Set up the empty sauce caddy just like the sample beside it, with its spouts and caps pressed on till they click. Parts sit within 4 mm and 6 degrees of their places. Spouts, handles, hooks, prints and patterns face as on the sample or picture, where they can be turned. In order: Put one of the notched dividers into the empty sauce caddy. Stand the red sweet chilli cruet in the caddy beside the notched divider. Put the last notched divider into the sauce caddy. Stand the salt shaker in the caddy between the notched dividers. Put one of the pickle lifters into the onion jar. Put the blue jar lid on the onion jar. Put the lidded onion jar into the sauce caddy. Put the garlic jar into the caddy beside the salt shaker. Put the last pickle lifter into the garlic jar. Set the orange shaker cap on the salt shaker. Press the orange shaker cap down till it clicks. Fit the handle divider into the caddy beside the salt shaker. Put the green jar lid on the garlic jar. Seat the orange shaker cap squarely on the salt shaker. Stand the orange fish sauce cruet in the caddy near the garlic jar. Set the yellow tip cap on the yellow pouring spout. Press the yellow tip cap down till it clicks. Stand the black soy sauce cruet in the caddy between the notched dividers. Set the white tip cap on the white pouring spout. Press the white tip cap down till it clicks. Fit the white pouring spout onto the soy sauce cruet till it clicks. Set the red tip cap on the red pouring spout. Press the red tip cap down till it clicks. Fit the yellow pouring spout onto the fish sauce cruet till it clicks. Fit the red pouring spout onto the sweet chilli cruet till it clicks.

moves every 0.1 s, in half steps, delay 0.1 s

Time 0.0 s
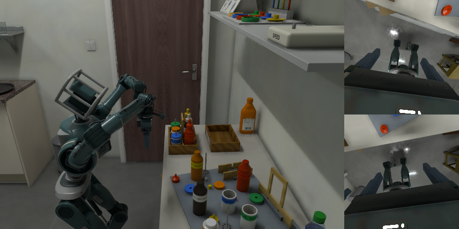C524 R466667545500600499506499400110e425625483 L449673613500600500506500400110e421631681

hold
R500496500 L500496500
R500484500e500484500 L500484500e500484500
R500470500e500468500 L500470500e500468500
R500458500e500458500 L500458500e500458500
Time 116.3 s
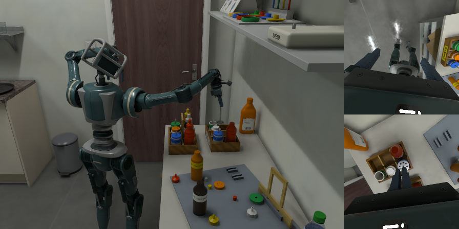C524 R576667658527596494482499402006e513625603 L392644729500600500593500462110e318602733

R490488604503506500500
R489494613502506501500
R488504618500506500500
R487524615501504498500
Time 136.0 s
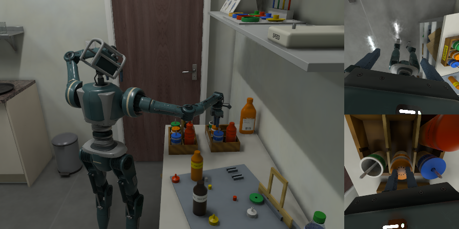C524 R572714679500600500528500404023e521664626 L391644728500600500593500462110e318603733

hold
R509510502499500502500
L512502504
R506510502
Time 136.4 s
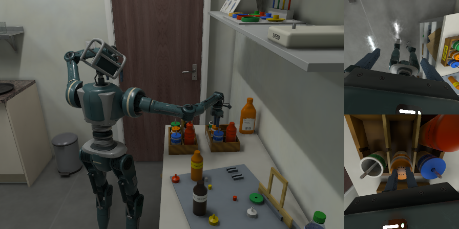C524 R573714680500600500528500404023e521664626 L392644729500600500593500462110e318603733

hold
hold
L503500500
R497502498
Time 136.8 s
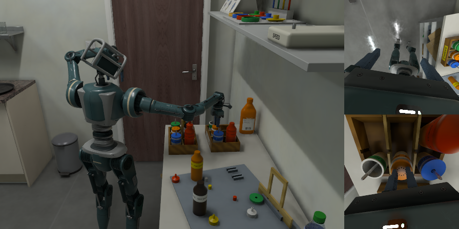C524 R573714680500600500527500404023e521664626 L392644729500600500593500462110e318603733

R492490497499500504500
R492458497499500504500
R497424498
R498406499
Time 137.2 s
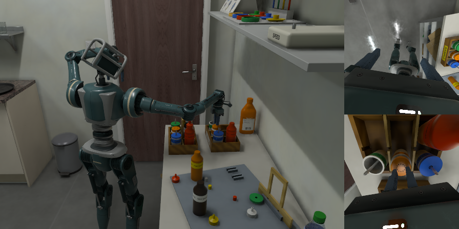C524 R572705679498600499528500404023e521661626 L392644729500600500593500462110e318603733

R498404499
R498424499
R500452500
R500480500
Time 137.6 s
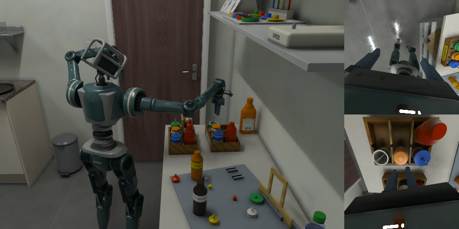C524 R572690679498600500528500404023e522658629 L392644729500600500593500462110e318603733

R500496500
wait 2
R500500500
hold
B497497497
B493492491
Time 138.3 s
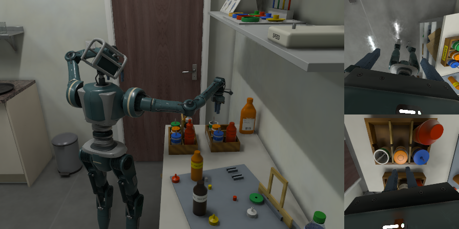C524 R572688679498600499528500404023e522657630 L392644729500600500593500462110e318603733

B488487484
B483482479
B478477474
B474472469
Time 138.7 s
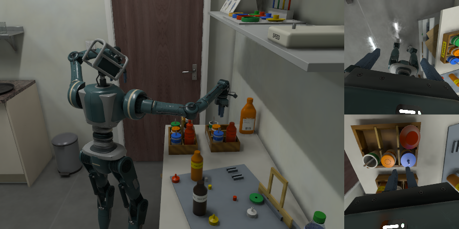C524 R577688662498600499523500403023e524657618 L400644721500600499590500457110e325603730

B471469464
B468467461
B466466460
B466466459
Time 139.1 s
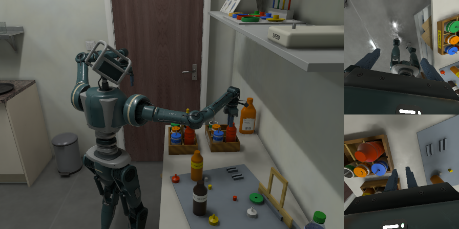C524 R587688618498600500510500401023e529657578 L418644699500600500584500446110e346603716

B466466459
B467466460
B468467462
B471470464
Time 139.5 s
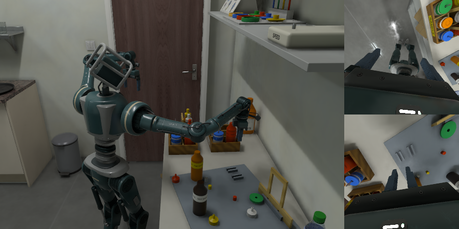C524 R590688575498600500498500400023e528657542 L432644675500600500577500437110e363603701

B474474468
B478477473
B483482479
B488487485
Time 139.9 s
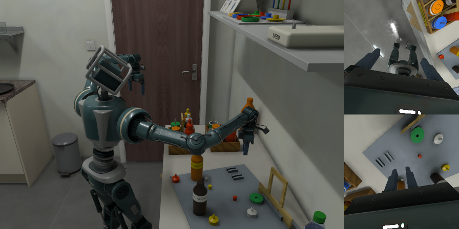C524 R590688548498600500491500400023e525657522 L440644660500600500572500431110e372603692

B493492491
hold
hold
hold
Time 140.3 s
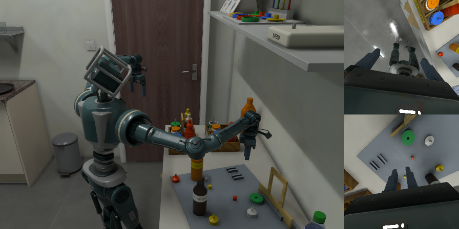C524 R589688540498600500488500401023e524657513 L442644655500600500571500429110e376603688

hold
hold
hold
hold
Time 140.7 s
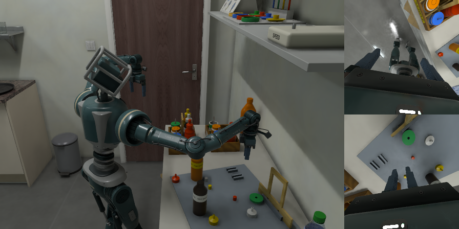C524 R589688540498600500488500401023e524657514 L442644655500600500571500429110e376603688

R505494495
R514492487499498496500
R524496477499490487500
R534506469499484479512
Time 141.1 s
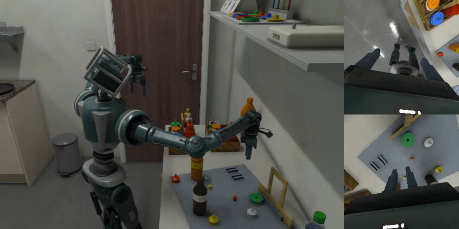C524 R592687538502600500492500400023e524656513 L442644655500600500571500429110e376603688

R539512466498482473500
R541514467499480471500
R541514467501480471500
R541514469503480472500
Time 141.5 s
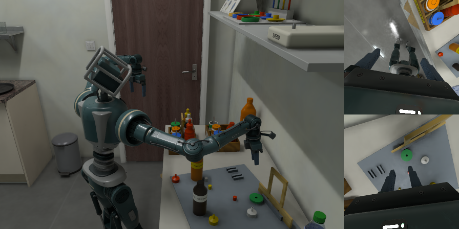C524 R600690531519598501504500400035e521656507 L442644655500600500571500429110e376603688

R540516471503480472500
R537518474503480472500
R534522477505480472500
R530524478504482476500
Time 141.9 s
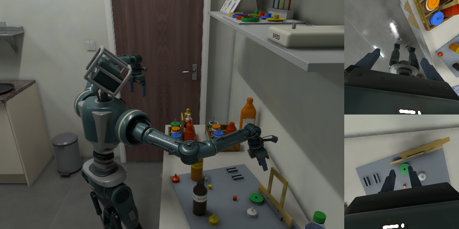C524 R609695524541591509521500402035e514653497 L442644655500600500571500429110e376603688

R522524485504490484500
R513522491
R505514495500500498500
hold
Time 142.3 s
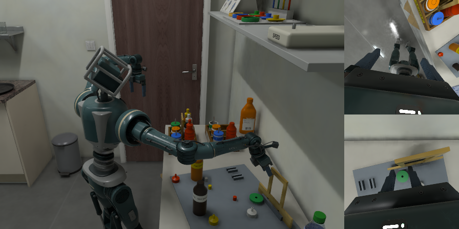C524 R612699522546588512525500403035e513652495 L442644655500600500571500429110e376603688

R500500500
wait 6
R500500502
hold
hold
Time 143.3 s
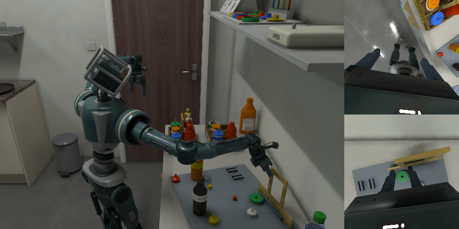C524 R612699522547588512525500403035e513652495 L442644655500600500571500429110e376603688

R502500500
hold
R502502500
R504510501500498500500
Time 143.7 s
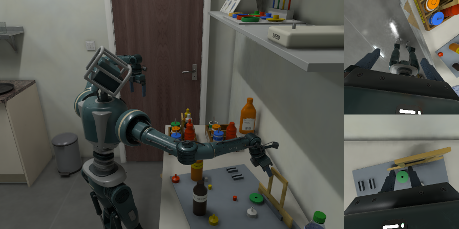C524 R612699522547588512525500403035e513652496 L442644655500600500571500429110e376603688

R509520504500498502500
R515532506
R519540505
R521542505
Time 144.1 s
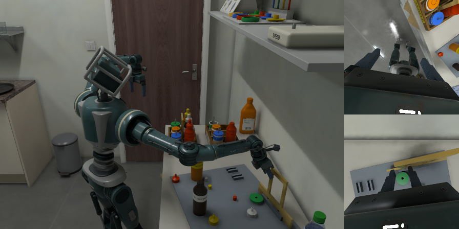C524 R615706523546588512526500403035e516657500 L442644655500600500571500429110e376603688

R521540505
R519534505
R514526501500500500500
R508514502
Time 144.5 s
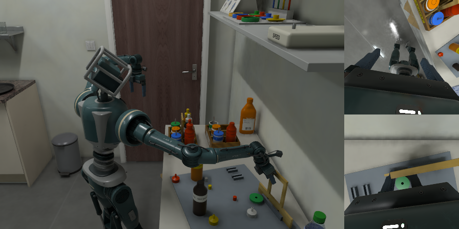C524 R619713524545588512526500403035e519662506 L442644655500600500571500429110e376603688

R502504500
hold
R498500500500500500465
R500500500
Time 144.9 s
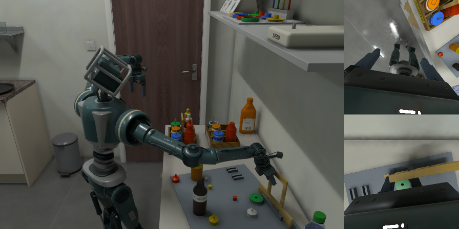C524 R619714524546588512526500403035e519663506 L442644655500600500571500429110e376603688

hold
hold
hold
hold
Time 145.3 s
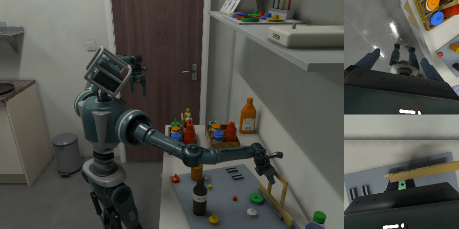C524 R619714524546588512526500403016e519663506 L442644655500600500571500429110e376603688

R500498500
R500488500
R500474500
R499452498
R499430498
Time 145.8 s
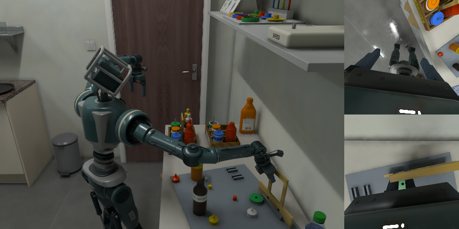C524 R619710524545588512526500403016e519662506 L442644655500600500571500429110e376603688

R498412500
R498404501
R498400500
R498402500502500500500
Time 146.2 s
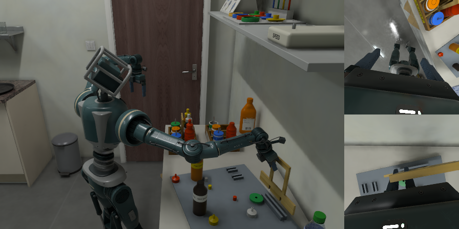C524 R619688524546588512526500404016e521656507 L442644655500600500571500429110e376603688

R498402500
R498404501
R494412507
R492426508
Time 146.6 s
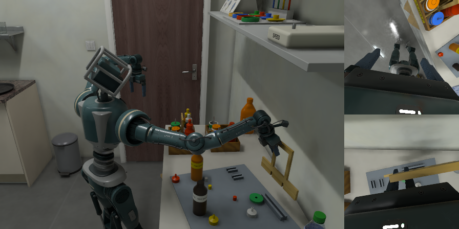C524 R618669524545588513526501404016e524651513 L442644655500600500571500429110e376603688

R489454510
R488480514
hold
hold
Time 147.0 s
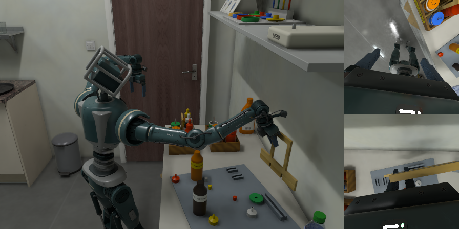C524 R616661527546588513526500404016e525648515 L442644655500600500571500429110e376603688

hold
hold
B500500501
B503502508
B508505520
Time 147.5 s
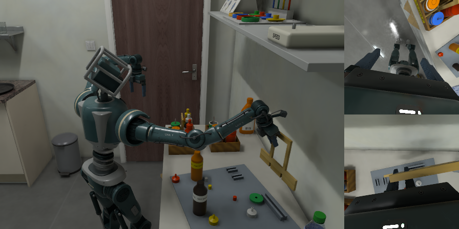C524 R617661529545588513527501404016e525648516 L442644655500600500571500430110e375603688

B514509535
B520512549
R498498506 B524515560
B526517567
